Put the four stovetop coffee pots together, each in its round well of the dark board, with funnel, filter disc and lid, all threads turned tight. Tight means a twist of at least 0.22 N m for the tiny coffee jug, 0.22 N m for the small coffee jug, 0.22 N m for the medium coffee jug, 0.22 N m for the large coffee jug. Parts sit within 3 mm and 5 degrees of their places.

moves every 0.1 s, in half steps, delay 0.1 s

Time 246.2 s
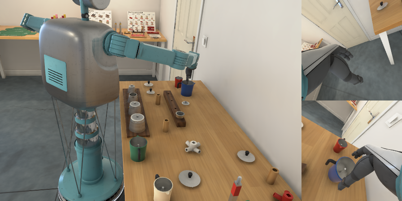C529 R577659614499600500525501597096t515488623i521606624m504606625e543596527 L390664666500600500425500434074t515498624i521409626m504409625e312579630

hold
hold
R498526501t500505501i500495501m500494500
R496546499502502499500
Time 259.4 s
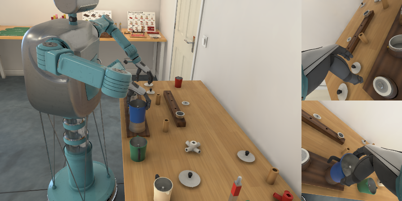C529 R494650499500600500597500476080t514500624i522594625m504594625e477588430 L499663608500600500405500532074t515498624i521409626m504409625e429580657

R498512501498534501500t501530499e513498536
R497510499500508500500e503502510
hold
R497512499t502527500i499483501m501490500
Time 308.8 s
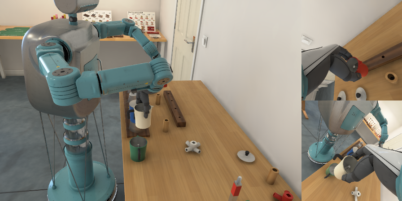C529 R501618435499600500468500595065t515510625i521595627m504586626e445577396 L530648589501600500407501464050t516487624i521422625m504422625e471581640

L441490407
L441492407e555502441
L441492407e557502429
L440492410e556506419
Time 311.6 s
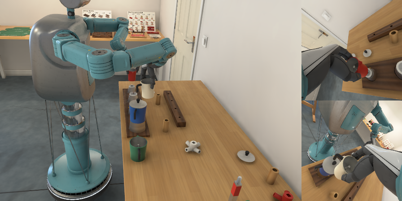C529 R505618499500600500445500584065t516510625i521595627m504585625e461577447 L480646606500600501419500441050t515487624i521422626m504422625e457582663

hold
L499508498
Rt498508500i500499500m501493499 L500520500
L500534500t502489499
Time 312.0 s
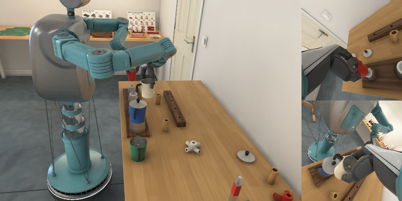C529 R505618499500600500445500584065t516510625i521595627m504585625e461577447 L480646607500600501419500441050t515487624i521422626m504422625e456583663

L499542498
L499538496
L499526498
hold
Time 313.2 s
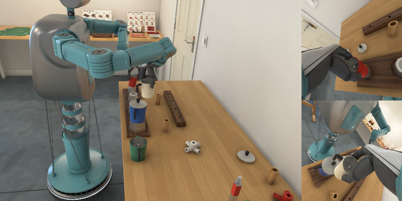C529 R505618499500600500445500584065t515509625i521593627m505585625e461577447 L482658608487599489420483442050t516487624i521422626m504422625e453588667

Rt500509499m500493499 L494502495e501502497
L489502493506500492500t499489499m500504500e510504484
L487502492514500483500
L488502489514500479500
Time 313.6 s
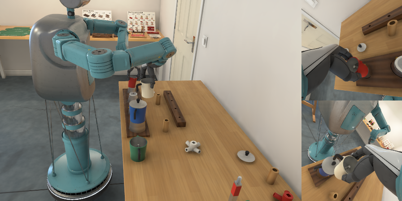C529 R505618499500600500445500584065t515510624i521593627m504585625e461577447 L481659607490599492420487442050t516487624i521422626m504422625e453588667

L489504491511500482500
L494504495507500489500
L498506501
hold
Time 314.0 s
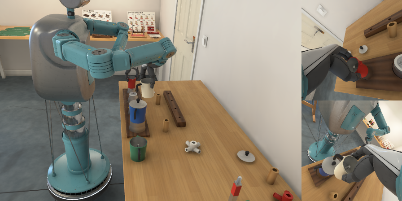C529 R505618499500600500445500584065t515510624i521593627m504585625e461577447 L480659606501600499419500441050t515487624i521422626m504422626e456591662

hold
hold
Rt501508500 L500502500e491526505
Le478556511
Le470568512
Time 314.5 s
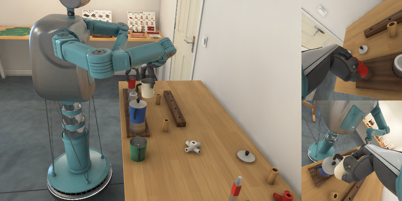C529 R505618499500600500445500584065t515510624i521593627m504585625e461577447 L480660606501600499419500441050t515487624i521422626m504422626e455593662

Le469566508
Le468564504
Le466564500
Le465562496
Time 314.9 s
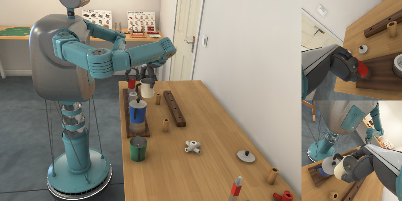C529 R505618499500600500445500584065t516510625i521593627m504585625e461577447 L480660606500600499419500441050t515487624i521422626m504422626e447610664

Le464562493
Le470550491
hold
hold
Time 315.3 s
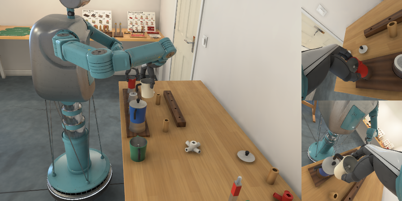C529 R505618499500600500445500584065t516510625i521593627m504585625e461577447 L480660606500600499419500441050t515487624i521422626m504422626e442620662

L501502502500502500500
Rt498508500i500499500m500492499 L501502502500510500500t502482497i499511498m501507498
L500502500500520500500t503473495i499517497m501509498
L500504500500536500500t502472495
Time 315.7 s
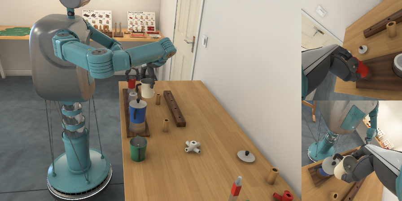C529 R505618499500600500445500584065t516510625i521593628m504585625e461577447 L480660606500600499417500444050t515487624i521422626m504422625e441619663

L500506500500554500500t502472494i500518496m500510497
L497508499500578500500
L497510499500600500500t501472494m500510498e451442578
L497510499499612503500e450432575
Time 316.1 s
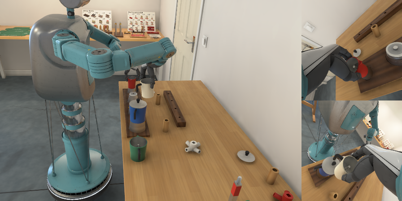C529 R505618499500600500445500584064t515510625i521592627m504585625e461577447 L480660606500600500402500480048t516486624i521423625m504423625e436614673

L496510499499612503500e459436557
L496512499498602501500e476446537
L496512499498590501500e499448517
L496510501499582503500e514450506
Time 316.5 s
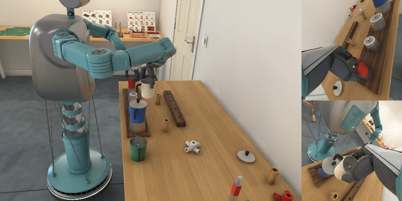C529 R505618499500600500445500584064t515510625i521592627m504585625e461577447 L479660606500600500423500563048t515486624i521424625m503423625e429597686

L498510501499578503500e525460494
L498510501501576502500
L499510503500578500500
L498510501498584501500
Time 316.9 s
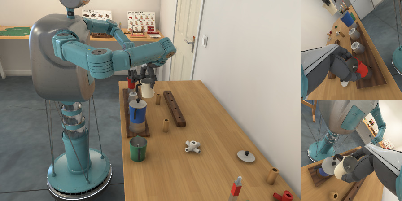C529 R505618499500600500445500584064t515510625i521592627m504585625e461577447 L479660606500600501470499595048t515487624i522424625m503423625e435590684

L498510501499590503500e549512461
L498510501501598502500e559512448
L497510499501608502500e564514436
L497510499501612502500e566512424
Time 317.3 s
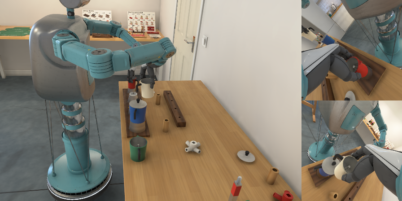C529 R505617499500600500445500584064t515510625i521592627m504585625e461577447 L479660606500600501538499593048t516487624i522424625m504423625e446593674

L498510501500614500500e564508419
L498510501500614500500e557504417
L498510501501614502500e551500417
L498510501503614501500e542496422
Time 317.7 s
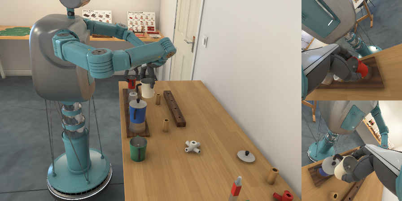C529 R505618499500600500445500584064t515510625i521592627m504585625e461577447 L479661607501600500594499534048t516487624i522424625m504423625e458592657

L497510499503614501500e533494431
L499510498501614502500e525490442
L500510500500614500500e519484454
L500510500500614500500e518466459
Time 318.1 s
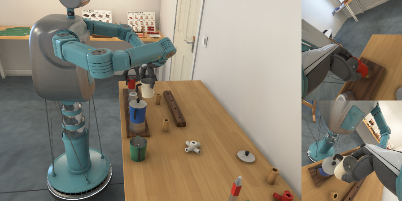C529 R505618499500600500445500584064t515510625i521592627m504585625e461577447 L479661607501600500588500452048t517487624i522424625m504423625e464589646

L499510498503610501500e514462466
L497510499503576501500e507480481
L497510499500532500500e502496493
Lt499472494m501509498
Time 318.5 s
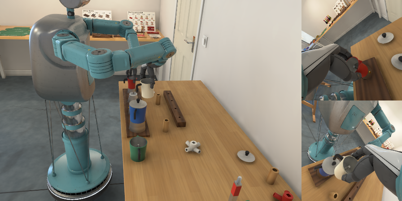C529 R505618499500600500445500584064t515510625i521592627m504585625e461577447 L479661607501600501544500410048t517487624i522423625m504423625e466583642

hold
Lt499476496i499514498m501508499
L497504499t500490499i499506499m500503499
L497498499t501500500i500499500m499500500
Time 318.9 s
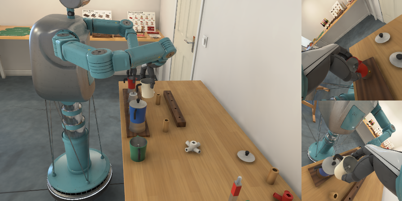C529 R505618499500600500445500584064t515510625i521592627m504585625e461577447 L479661607502600500541500409048t516487624i522423625m504423625e466583642

L497496499501500502500t500501500m500499500
Lt500501500i500499500m500499500
Lt500502500i500498500m500498500
L500498500t500504500i500495500m500495500
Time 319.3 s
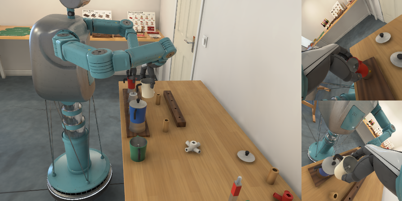C529 R505618499500600500445500584064t515510625i521592627m504585625e461577447 L479660607501600500541500409053t517489624i522421625m504421625e466583642

L500488500t499508500i500490500m500491500
L500476500499500503500t499505500
L499470498499494503500t499502500i499495500
L499470496501486502500i499499500e501474497
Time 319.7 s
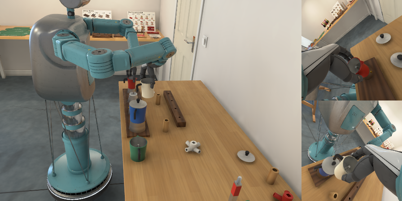C529 R505618499500600500445500584064t515510625i521592627m504585625e461577447 L479657607500600500541500409068t516496624i522412625m504413625e466581643

L499478496501470502500e502472493
L499488498500452500500e500486500
L500496500500428500500e496506514
L501500502500406500500
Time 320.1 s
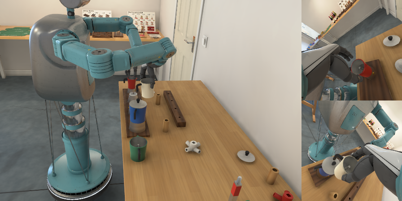C529 R505618499500600500445500584064t515510625i521592627m504585625e461577447 L479653606500600500565500424069t516495624i521411625m504412625e466578643

Rt500508499 L501500502500396500500e487520540
L498500501500392500500
L498500501500392500500
L499502503498392501500
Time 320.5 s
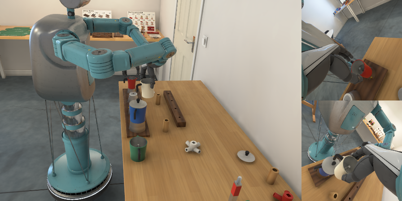C529 R505618499500600500445500584064t515510624i521592627m504585625e461577447 L479652606500600500598500483069t516495624i521411625m504412625e463581650

L501500502498392501500e457506577
L500500500500392500500
L498500501500392500500e445494576
L498500501500392500500
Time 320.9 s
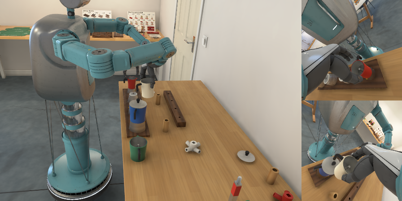C529 R505618499500600500445500584064t515510624i521592627m504585625e461577447 L479653606500600499580500560068t516495624i521411625m504412625e454583666

L498500501500392500500e437484566
L498500501500394500500
L500500500498410501500
L499500498497430499500e471470522
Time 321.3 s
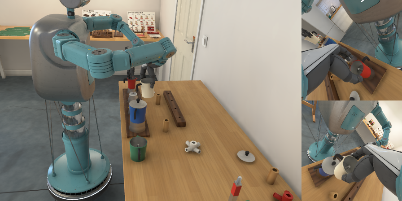C529 R505618499500600500445500584064t515510624i521592627m504585625e461577447 L479653606501600501511499599068t516495624i521411625m504412625e441579680

L499500498500440500500
L499498498500446500500
L497500499498466501500
hold
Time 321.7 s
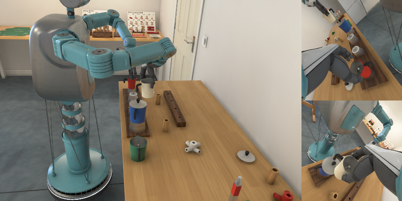C529 R505618499500600500445500584064t515510624i521592627m504585625e461577447 L479653606501600501464500593068t516495624i521411625m504412625e437573683

hold
hold
L502514499t500496500i500503500m501503500
L504528501t500494500i500505500m501505500
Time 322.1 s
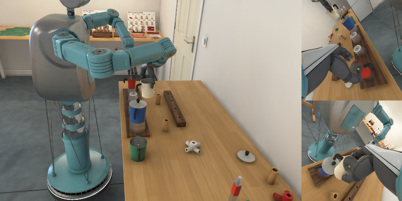C529 R505618499500600500445500584064t515510624i521592627m504585625e461577447 L478653606501600500460501591068t516495624i521411625m504412625e436573684

L503534501i500505500m500505500
L500532500t499495500i500505500m500505500
L500520500t499495500i500505500m500505500
Li500505500m500505500
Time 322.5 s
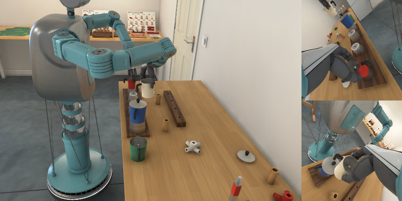C529 R505618499500600500445500584064t515510624i521592627m504585625e461577447 L479659606501600500460501591057t515489624i521417625m504417625e438576683

Lt500501500i500505500m500505500
Lt501500500i500501500m500501500
Lt501489499i500505499m500502499
Lt501478497i500511499m500505499
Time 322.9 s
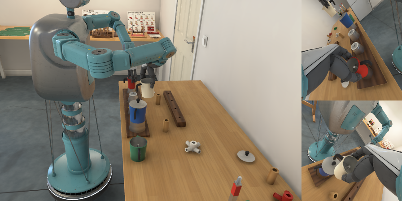C529 R505618499500600500445500584064t515510624i521592627m504585625e461577447 L479660606501600500460501591053t515489624i521421625m504421625e438577682

L500506500500510500500t501472495i500516498m500508498e500512500
L500510500500520500500t501474495m500509498e503522497
L501510502500536500500t501473495i499518497m500511498e505524496
L501510502502552499500e512532490
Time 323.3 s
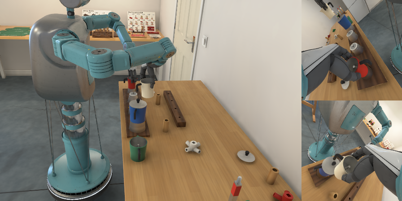C529 R505618499500600500445500584064t515510624i521592627m504585625e461577447 L479660606501600500466501594049t515486624i521422625m504421625e438579682

L501510502502576499500t501473494e519548481
L501510502500596500500t501472494m501509498e537550463
L501510502499606503500e554536445
L502510499501608502500e562522432
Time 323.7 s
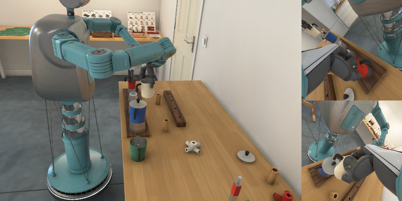C529 R505617499500600500445500584064t515510624i521592627m504585625e461577447 L479661606501600500528500596048t516486624i521423625m504422625e445588676

L502510499500610500500e564514423
L499510498500610500500e560508418
L499510498500610500500e553504416
L501510497500610500500t499473494e547498416
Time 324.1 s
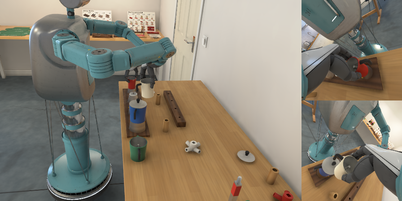C529 R505618499500600500445500584064t515510624i521592627m504585625e461577447 L479661606500600499589500546048t517486624i521423625m504422625e458589660

L501510497502610499500e540490420
L499510498502610499500e532488429
L499510496500610500500e525488440
L499510496500610500500e518486450
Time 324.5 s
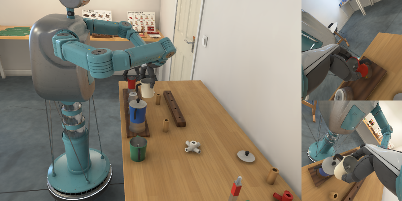C529 R505618499500600500445500584064t515510624i521592627m504585625e461577447 L479661607500600499594500467048t517486624i521423625m504422625e464586645

L499510496500610500500e513484460
L499510498500606500500e508484472
L497510499500570500500t498473494i500517497
L497510499500528500500
